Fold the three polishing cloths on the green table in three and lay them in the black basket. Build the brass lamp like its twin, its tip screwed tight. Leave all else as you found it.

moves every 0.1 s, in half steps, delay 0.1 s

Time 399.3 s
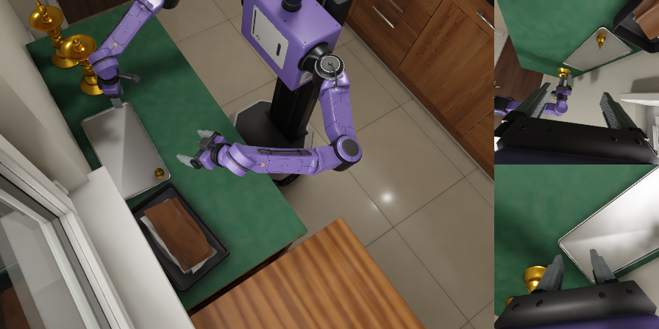C566 R403808450500600500509500400050e450744519 L474769386433558546443500418093e590759377

R505500487 L479500516500506500500 B500500516
R507500488500498500500 L476500518500506500500 B500500517
R506500490500498500500 L472500520500506500500 B500500519
R504500490 L469500523500506500500 B500500520
R504500490500498500500 L467500526500508500500 B500500522
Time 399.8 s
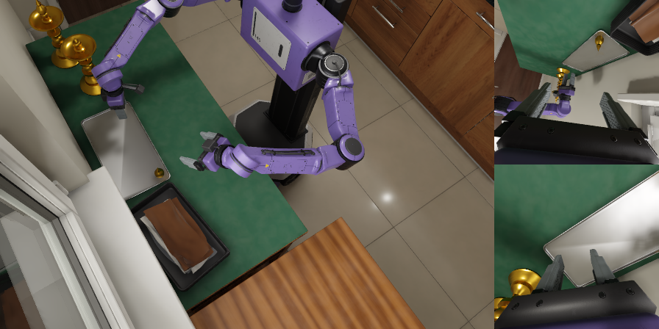C566 R408808438500600500516500401050e451745510 L476770384432558545445500417093e592759378

R503500492 L462500528500508500500e457510500 B500500522
R504498493500498500500 L461498529500510500500e454506500 B500500524
R503498495500498500500 L457500531500510500500e453504501 B500500524
R505500494 L455500531500510500500e450498501 B500500525
L452500534499510502500e449500501 B500500525
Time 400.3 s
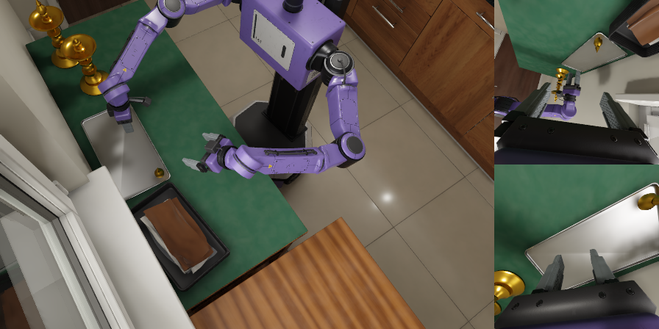C566 R415808424500600500525500403050e452746499 L478770383432558545446501416093e593759380

R502500497 L453498534499510502500e448502502 B500500526
R503500497 L453500536499510502500 B500500526
L452498535500510500500 B500500526
R501500498500498500500 L450500536500512500500 B500500526
L448500537500512500500 B500500526
